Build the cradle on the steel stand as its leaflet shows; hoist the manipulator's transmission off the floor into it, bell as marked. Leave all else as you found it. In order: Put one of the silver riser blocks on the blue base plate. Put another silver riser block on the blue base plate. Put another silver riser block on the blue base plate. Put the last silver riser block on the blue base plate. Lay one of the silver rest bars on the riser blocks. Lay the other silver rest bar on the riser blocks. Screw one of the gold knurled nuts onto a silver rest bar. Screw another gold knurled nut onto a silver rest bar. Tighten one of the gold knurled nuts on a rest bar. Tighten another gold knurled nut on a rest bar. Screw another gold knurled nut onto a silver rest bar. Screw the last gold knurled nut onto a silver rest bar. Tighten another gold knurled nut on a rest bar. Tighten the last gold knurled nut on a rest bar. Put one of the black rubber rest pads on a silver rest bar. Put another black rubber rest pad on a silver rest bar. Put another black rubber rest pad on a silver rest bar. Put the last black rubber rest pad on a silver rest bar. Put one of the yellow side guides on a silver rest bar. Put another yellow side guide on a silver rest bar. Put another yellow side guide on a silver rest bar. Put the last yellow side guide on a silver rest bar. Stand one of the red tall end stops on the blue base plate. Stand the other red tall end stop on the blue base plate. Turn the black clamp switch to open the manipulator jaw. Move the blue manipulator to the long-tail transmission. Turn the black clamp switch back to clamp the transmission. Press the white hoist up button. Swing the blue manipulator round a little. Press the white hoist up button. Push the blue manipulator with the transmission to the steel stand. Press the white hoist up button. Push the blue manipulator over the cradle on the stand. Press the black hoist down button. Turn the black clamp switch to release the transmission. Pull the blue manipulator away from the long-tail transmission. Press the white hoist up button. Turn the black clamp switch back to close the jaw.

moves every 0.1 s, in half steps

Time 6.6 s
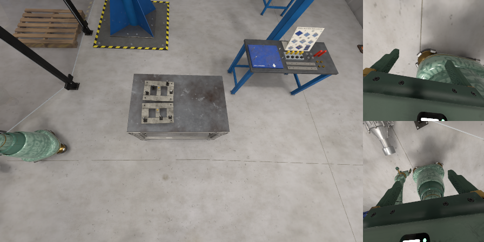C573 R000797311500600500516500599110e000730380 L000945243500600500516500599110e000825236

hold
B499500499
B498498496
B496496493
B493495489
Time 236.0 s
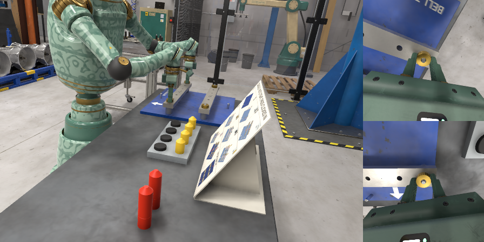C522 R495598556500600500490500401033e447554503 L516598656500600500514500599031e456555696

R498498499500610500500 L498498499500610500500e495512493
R498498499500608500500 L498496499500608500500
R498498499500600500500e504494497 L498496499500600500500
R498498499500562500500 L498496499500562500500
hold
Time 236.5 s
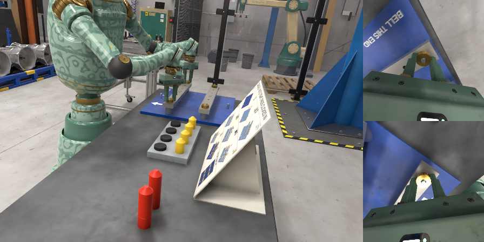C522 R495598556500600500416500446033e447553502 L516598656500600500586500550031e455557694

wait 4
L497494501
hold
hold
R498498499498500499512 L498494499500500500514
hold
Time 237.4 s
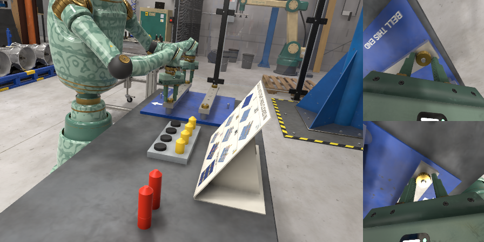C522 R495598556501600499416500446045e447553502 L516598656500600500587500550045e455557694

R498498499500500500500
hold
R499500502500476500500 L499500502500476500500
R499498502500432500500 L497500501500432500500e500498504
R500498500500402500500 L498498499500402500500
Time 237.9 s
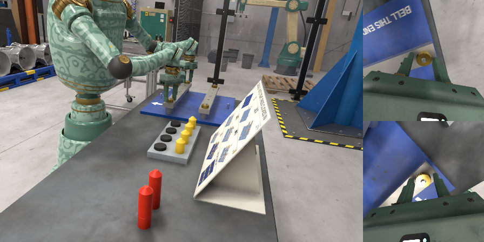C522 R495598556501600500439500421045e447553502 L516598656500600500565500576045e456556695

R500500500500392500500e495510506 L500498500500392500500
R498498499500392500500 L500498500500392500500
R498498499500392500500 L497500501500392500500e500494504
R500500500500394500500 L499498502500392500500
R499500502498392499500e495510509 L500500500500392500500
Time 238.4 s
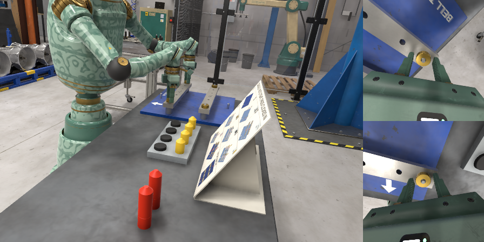C522 R495598556501600500537500407045e446555503 L516598657500600500466500594045e456553697

R500498500498392499500 L500500500500392500500
R498498499500390500500e496510507 L498498499500392500500e502494505
R498500499500392500500 L498498499500392500500
R499500502500392500500 L500498500500392500500
R499498502498392499500e497506510 L500498500500392500500e503492504
